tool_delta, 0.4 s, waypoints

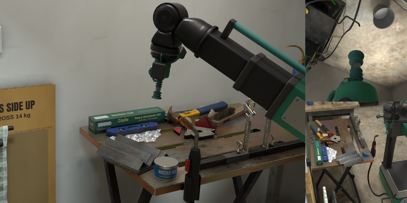R 30 366 1157, -11 99 -6, 96 9 -25, 40. Camera 648, 2 31 95, 100 -6 0

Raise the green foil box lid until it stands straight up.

R637470515511513461500
